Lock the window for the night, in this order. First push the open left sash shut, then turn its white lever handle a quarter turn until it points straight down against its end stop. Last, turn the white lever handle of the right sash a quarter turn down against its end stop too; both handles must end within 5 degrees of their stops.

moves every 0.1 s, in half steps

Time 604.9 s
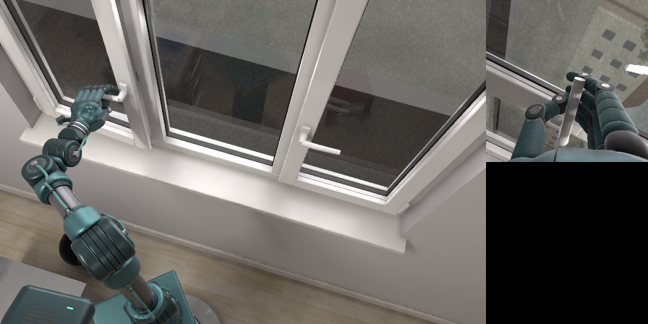C563 R415776445528519594463411529000t500502638i535506645m512506645r488504646l465502643

Rt500514490r500489495
Ri500493497
Rt500514489
R500500500500500500500
Rl500497499
Rt500515490i500495498
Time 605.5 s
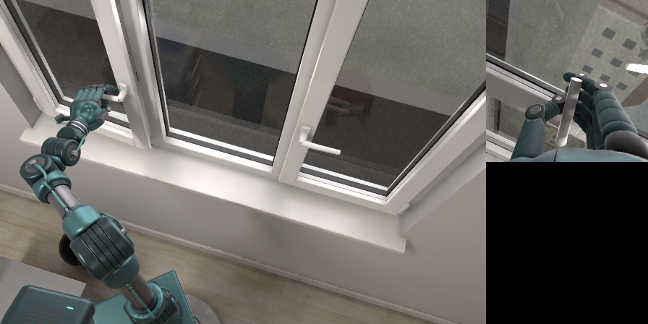C563 R414775445528518594464411528000t500502638i535502644m512506645r488504646l465500642

Rm500490496r500488495
R500500500500500500500t500516490
hold
Rt500516489m500491496r500489495l500498500
Rt500516488
Rt500514490i500497499m500492497r500491496
Rt500505496i500499500m500497499r500497499l500499500
Rt500498499i500501500m500502501r500502501l500501500
Rt500498499r500502501
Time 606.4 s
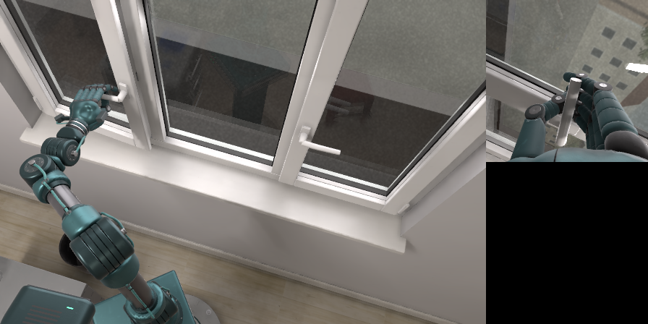C563 R414775445529518594464411528000t500500639i535503644m512507646r488505647l465499642

Rt500498499m500502500r500502500l500502500
Rt500498499i500501500m500502500r500502500l500502500
Rt500497500i500502500m500503500r500503500l500504500
Rt500491501i500507500m500507500r500508500l500510501
Rt500485504i500513501m500510500r500511500l500517503
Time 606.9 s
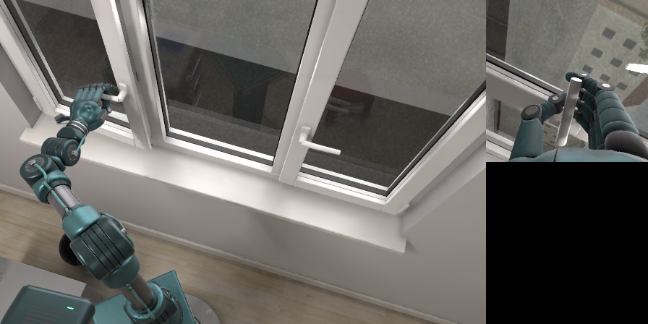C563 R414775445528518594464411528000t500495639i535507644m512512646r488511647l465505642

Rt500481505i500515502m500512501r500513500l500518504
Rt500480504i500515502m500513501r500513500l500517503
Rt500484503l500510502
Rt500489502m500505500l500506501
Rm500501500
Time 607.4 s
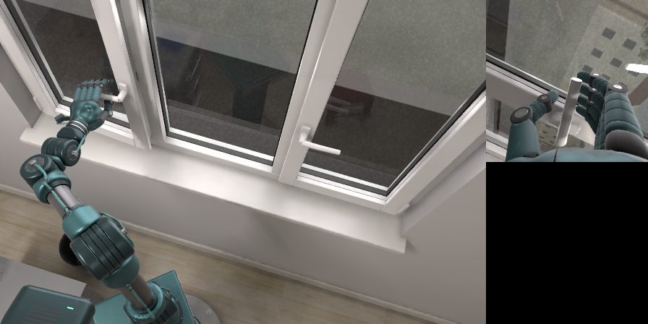C563 R414775445528518594464411528032t500475643i535524646m512526647r488525647l465524646

hold
Rt500498501
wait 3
R500502497500500503500i500501500
R500504492502500504500
R495500485502500510500
R491496480505502515500
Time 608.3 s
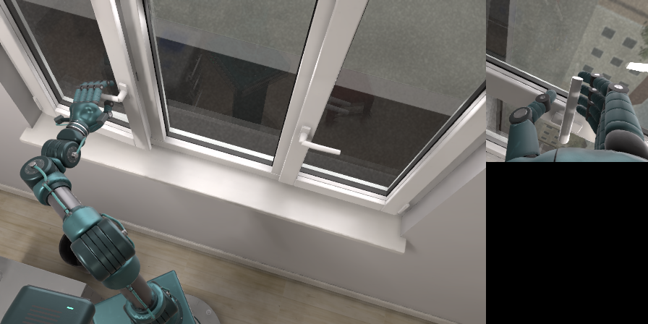C563 R414775443528519594467410527035t500472644i535525646m512525647r488525647l465525646

R488492478506504520500
R488494478505506521500
R490494482503504517500
R493496487503504511500
hold
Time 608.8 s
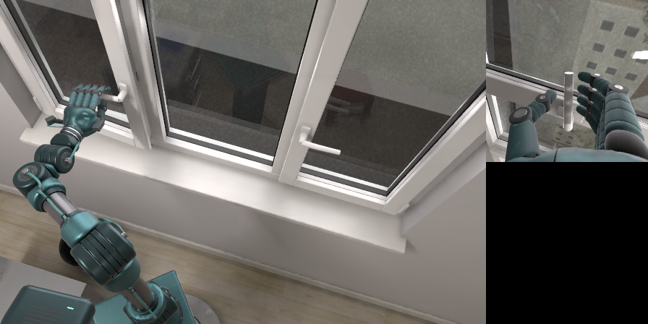C563 R412774439528519594482405525035t500472644i535525646m512525647r488525647l465525646

hold
hold
R498498496500500503500t500501500m500498500r500498500l500499500
R497498494t500505500i500496500m500495500r500495500l500496500
Rm500494500r500494500l500495500
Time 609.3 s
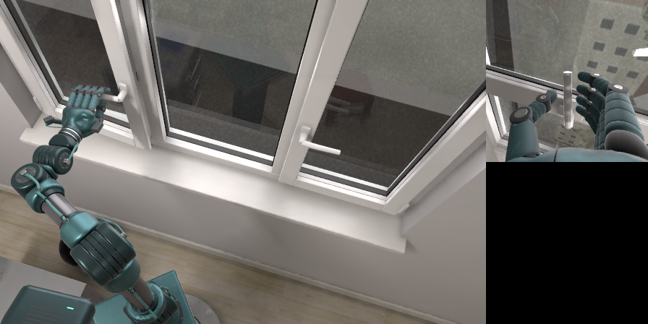C563 R411774438528519594484404524030t500474644i535524646m512523647r488523647l465523646

Rt500505500i500496500m500494500r500494500
Rt500505500i500496500m500494500r500494500l500495500
Rt500505500i500496500m500494500r500494500l500495500
Rt500505500i500496500m500494500r500494500
Rt500505500i500496500m500499499r500494499l500495500
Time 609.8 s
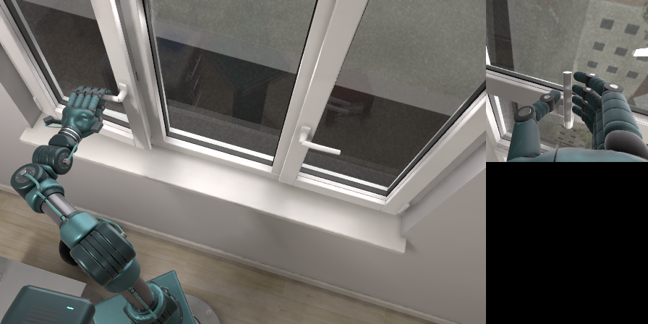C563 R411773438528519594484404524017t500480644i535518646m512516647r488515647l465516646

Rt500505500i500496500r500499499l500495500
Rt500505500i500496500m500500499l500495500
Rt500505500i500496500l500501500
Rt500505500i500501500l500501500
R501502501t500504499i500499500m500499500r500498500l500496499
R504502507500498500500t500510495i500495498m500495498r500494498l500492497
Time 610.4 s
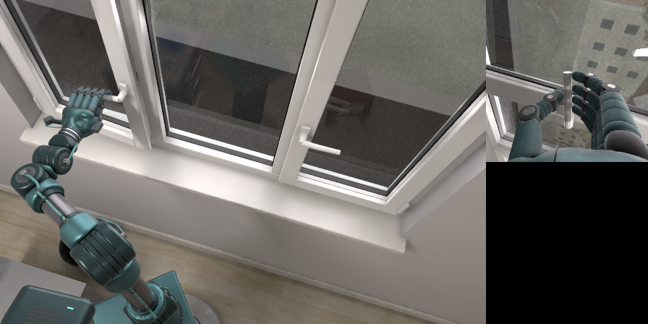C563 R411774438528519594484404524013t500485645i535516647m512516647r488516647l465515647

R507500513500496500500t500517491i500491497m500492497r500491497l500489496
R509500517500494500500t500518490i500490496m500491497r500490496l500489496
R509500517500494500500t500518491
R508500515500494500500i500490497r500491497
R507500513500496500500
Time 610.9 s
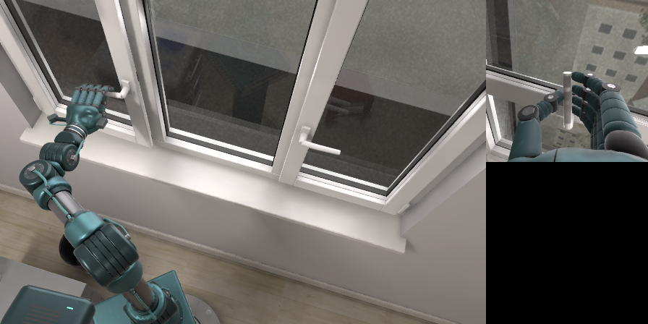C563 R413773441524519595482404523010t500486644i535515646m512515646r488514646l465513646

R506500511500496500500
R503500508
R503500506
R502500504
hold
